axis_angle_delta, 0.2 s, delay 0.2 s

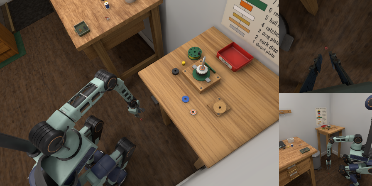R 446 3 142, 0 0 -100, -93 -37 0, 30. Base. Camera 187 -513 1479, 27 40 -87, 56 -80 -19

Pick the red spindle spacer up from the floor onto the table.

position: 0.0 0.0 -3.1
base: 0.0 0.0 0.0
